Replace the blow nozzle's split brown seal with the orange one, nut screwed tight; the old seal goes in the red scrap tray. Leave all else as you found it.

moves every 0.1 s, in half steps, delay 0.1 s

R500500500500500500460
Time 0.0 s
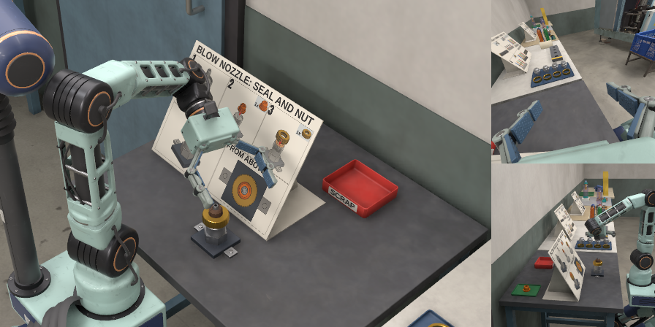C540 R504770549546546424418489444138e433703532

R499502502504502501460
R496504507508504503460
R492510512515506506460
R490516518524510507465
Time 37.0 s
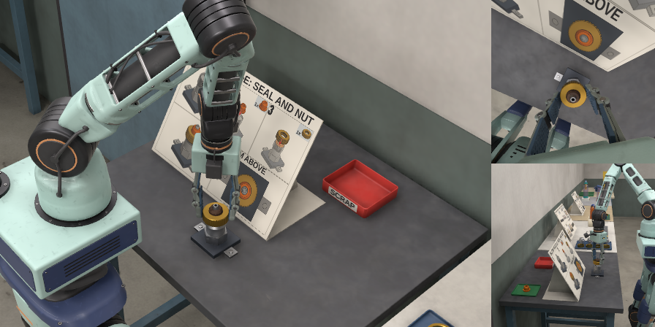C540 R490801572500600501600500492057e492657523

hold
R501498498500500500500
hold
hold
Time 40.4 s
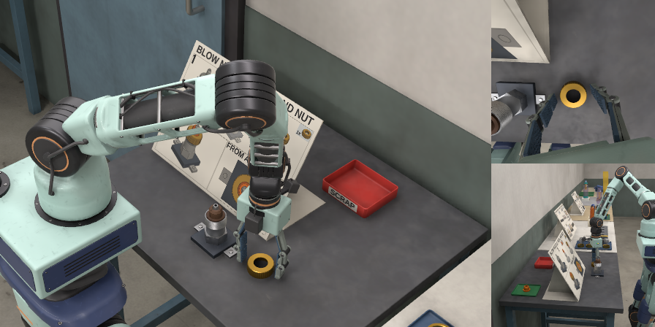C540 R515820552500600500587500451080e502678503

R501464503500500500476
R501442506509502494500
R500428510519504489500e442440461
R498432513524506485500e436440459
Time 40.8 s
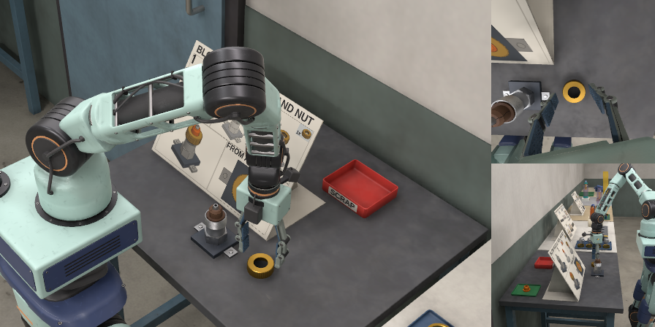C540 R515812552502600502587499450074e498671501

R500442517528506483500e438446467
R498446521531504482500e439454469
R492450519531500482500
R482458519531490487500
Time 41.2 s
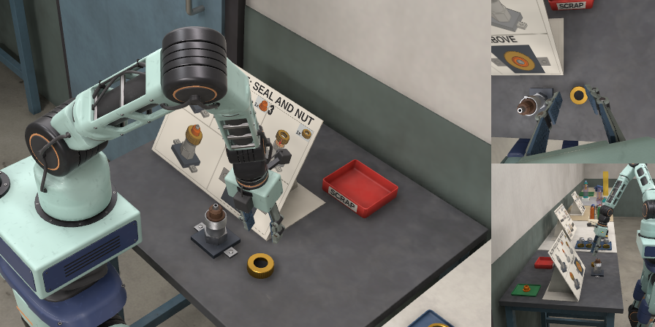C540 R514797556517595525585499447056e484659494

R475466519526478491500
R473478518520472492500
R469488518516468494500
R468496515513466499500
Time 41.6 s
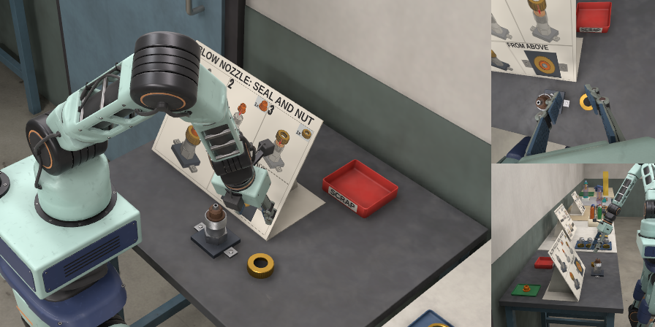C540 R509791560518588544592501461056e475656485

R467498514508464498500e506470562
R468500512506464499500e510484543
R466504508506464499500e514494536
R469504510504464501500e516498533
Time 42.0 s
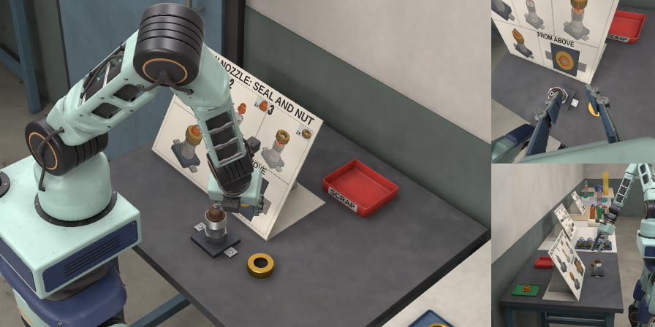C540 R502790563506585553599501487056e475651495

R468504512504464501500e515502527
R468504508504466501500e516502523
R470504509506468499500e515504520
R477502509503474499500e513504516
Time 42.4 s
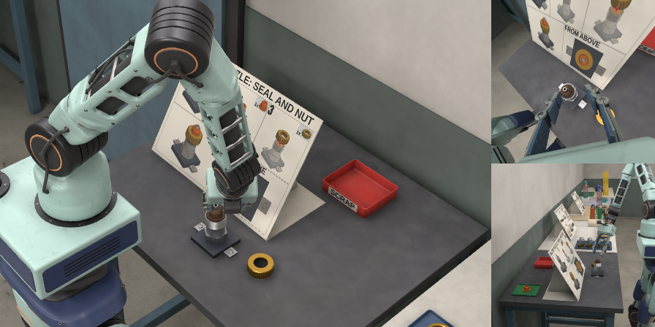C540 R495791565493583555599501511056e479651500

R485502504502482501500e509502511
R492500502e506502506
Re502500501
hold
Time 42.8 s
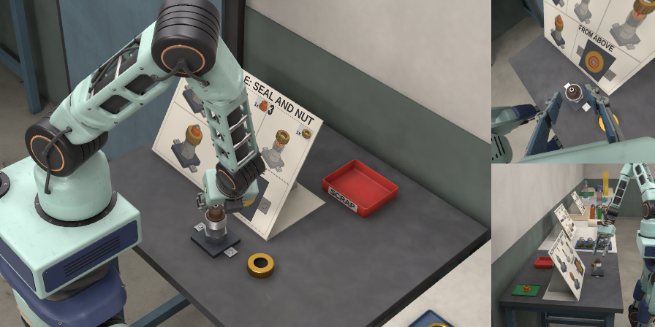C540 R492791566485582555597500525056e481652502

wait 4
R499506504
R496514509
R494524515
R492530519
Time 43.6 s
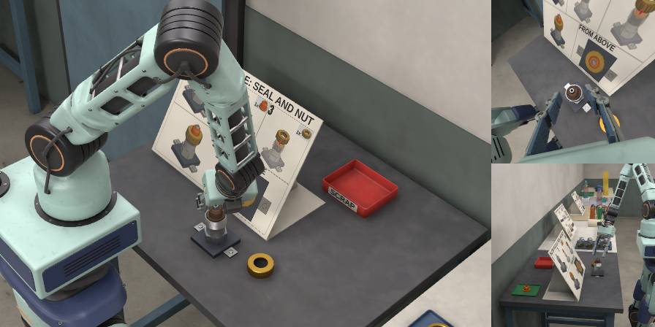C540 R491793567485582555597501525056e482653502

R493526517
R495516511
R498508506
hold
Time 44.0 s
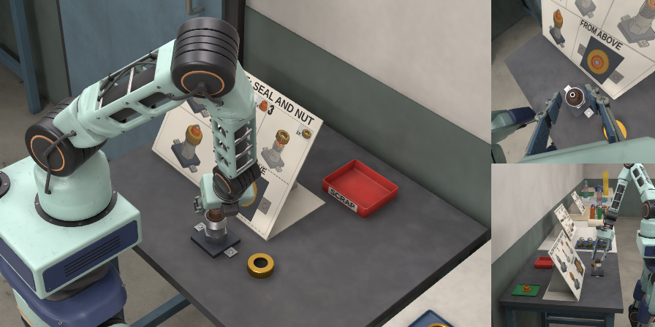C540 R490798570485582555597501525056e488660499

hold
R500498500500500500460
R500500500500500500460
R500500500500500500460
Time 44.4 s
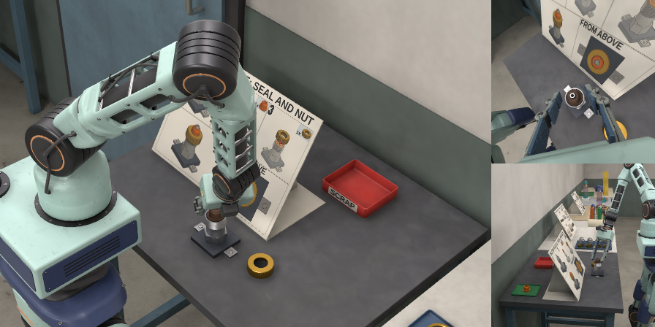C540 R490798570486582555597500525056e488660499

R500500500500500500460
R500500500500500500463
R500500500
hold
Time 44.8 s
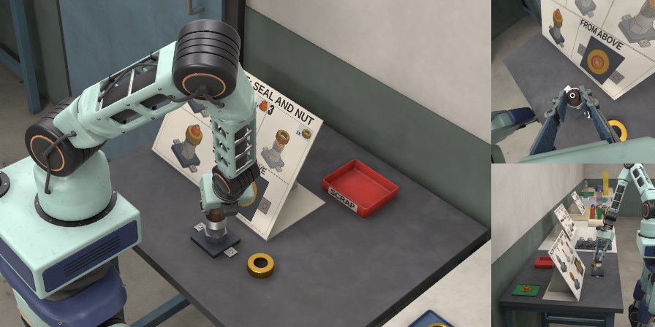C540 R490798570486582555597500525029e488660499

hold
R500490500
R500476500
R500456500
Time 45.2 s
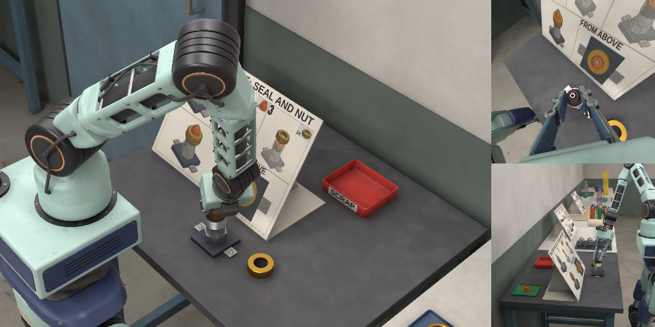C540 R490798570485582555597501525029e488659500

R504442501
R528448495501504498500
R553466490503508499500
R579488483503510502500
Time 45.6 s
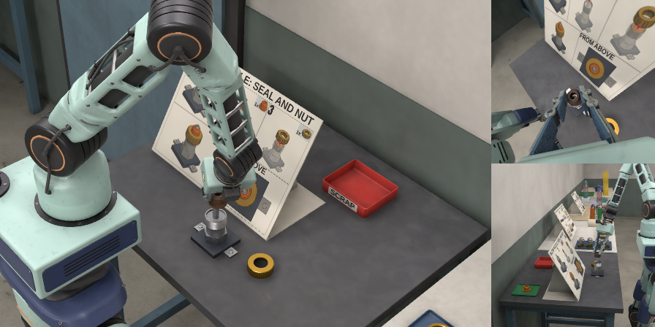C540 R492787570487582555597500523029e478648506

R596506483502512501500
R602514482503514499500
R602512482501516498500
R601512486501516498500
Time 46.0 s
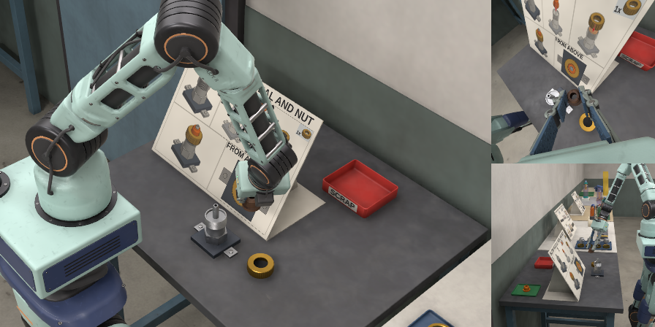C540 R512787566491581558599501515029e482652507

R602514496501518498500
R601514508502518497500
R599514518502518497500
R595514535503520499500
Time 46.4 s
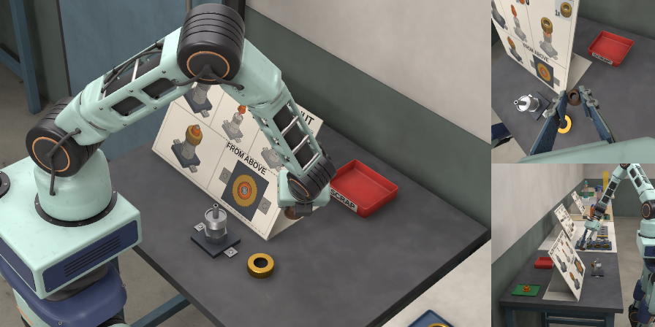C540 R534789565498580560600500503029e490659507

R590514549503520499500e536538522
R581514562502518497500e533536527
R574514572502518497500e530534537
R567512579501518498500e527532545
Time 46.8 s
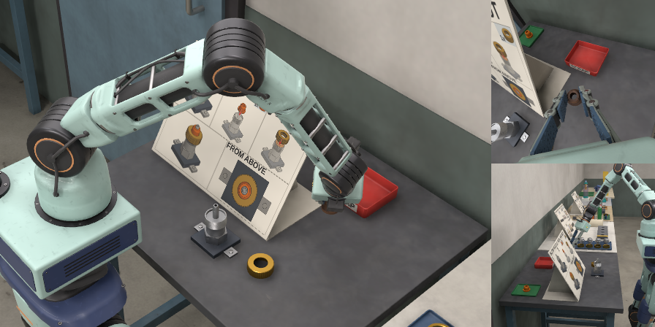C540 R553793574506579561599501490029e499668513

R562512583501516498500
R559512584502516497500
R557510577502516497500
R545508559501514498500
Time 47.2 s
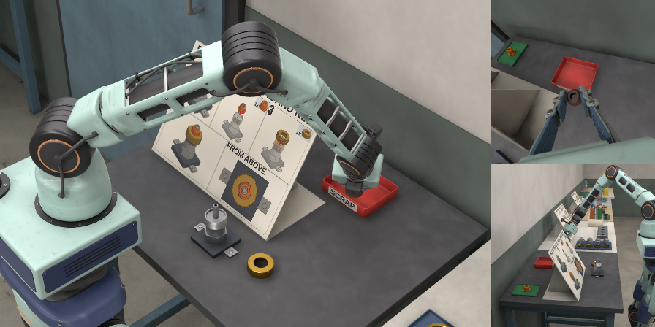C540 R567796592513579561598500478029e505675524

R529504539
R513502521501504498500
hold
hold
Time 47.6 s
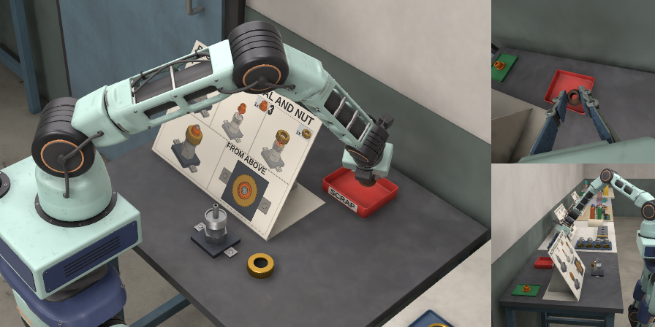C540 R574797601517578560596500472029e507679532

hold
hold
R502508511
R505520525
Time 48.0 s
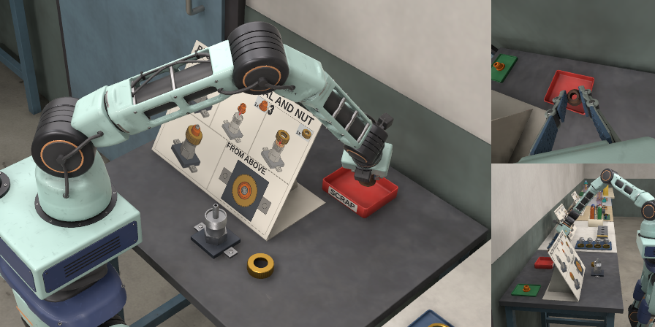C540 R574797601518578560596500472029e507679531

R507544543
R510560550
R506568538
R503564514
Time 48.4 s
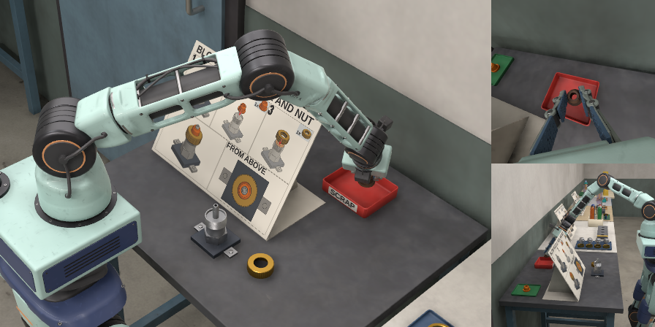C540 R576806609517578560596500472029e510688537

R500544500
R501522498
hold
hold
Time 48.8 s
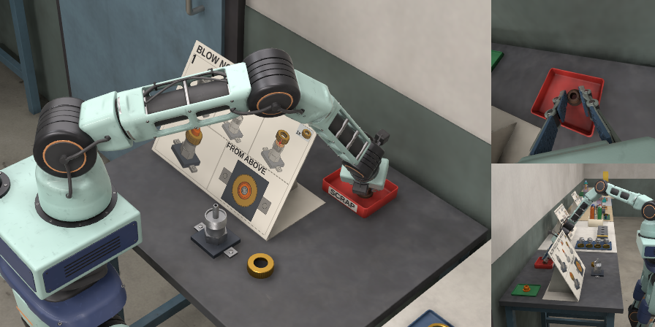C540 R576815611518578560596500472029e513696538

hold
R500500500500500500527
hold
hold
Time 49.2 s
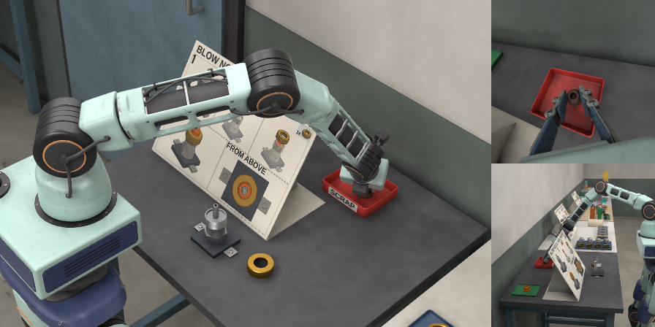C540 R576816611518578560596500472031e513696538

hold
hold
hold
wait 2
R500486500496500502500
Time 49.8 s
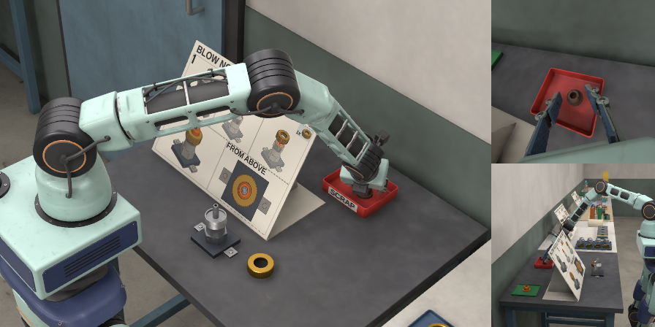C540 R576816611518578560596500472056e513696538

R503468502489500505500
R506448509478500507500
R506436516470500509500
R505440528466502508500
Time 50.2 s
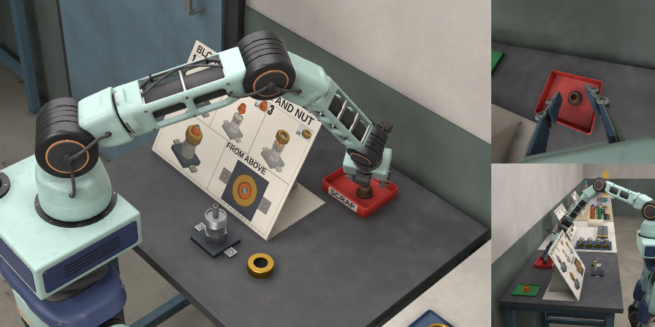C540 R577810611515583554596501472056e509690547

R499454538464502510500
R486468553467502509500e452522615
R471478568468502508500e448534610
R451488580478502504500e448526591
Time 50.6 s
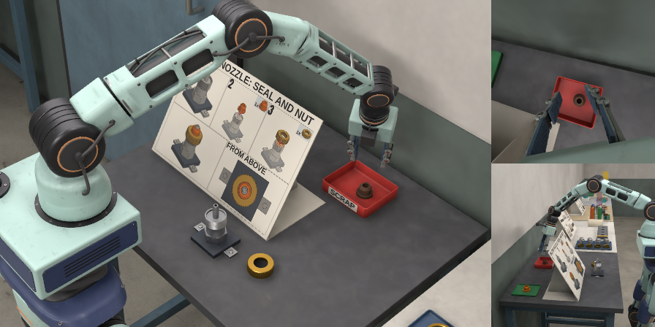C540 R576799619509594532596501470056e499688571

R436498580488500504500e444514573
R431502574494500501500
R430502576
R427502576
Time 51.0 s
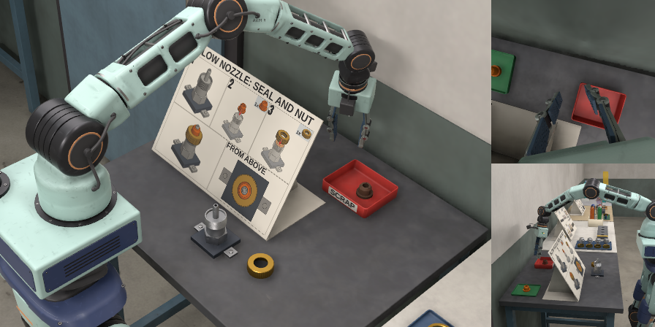C540 R564798636506598521595500470056e487691588

R428502574
R426504573499500502500
R427504572
R429504573
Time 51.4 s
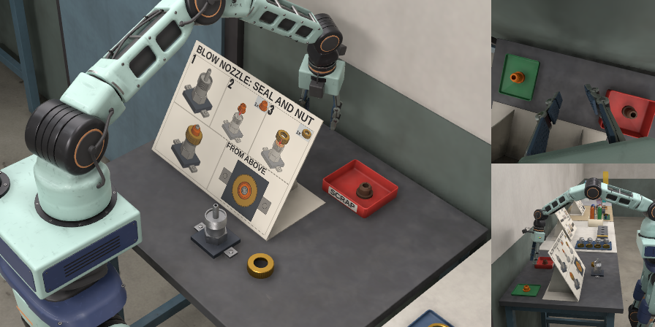C540 R548798653506598521595500470056e477690597

R429502573
R426504573
R426508573498500499500
R429514570
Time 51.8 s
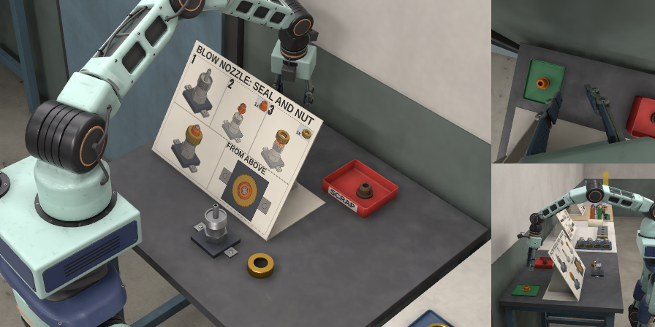C540 R532799669506598520595500470056e467692604

R433516563
R449514547
R466510533
R485506514
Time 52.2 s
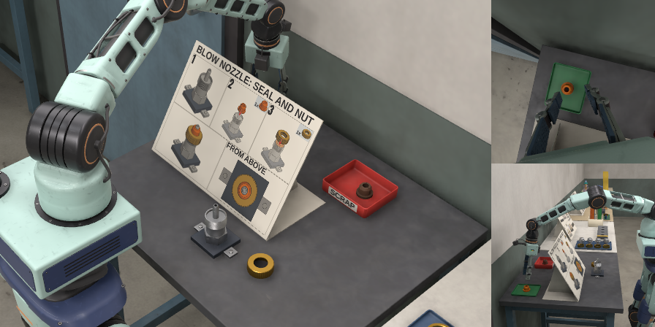C540 R519801681507598519595499470056e459698610

R497500505
hold
hold
hold
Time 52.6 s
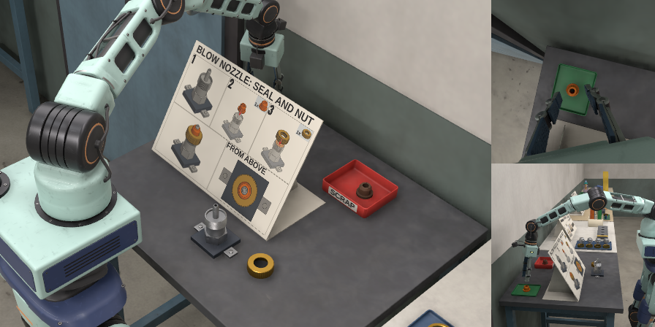C540 R516802684507598519595499470056e458699610

R496518502
R495536504
R494554508
R498556511
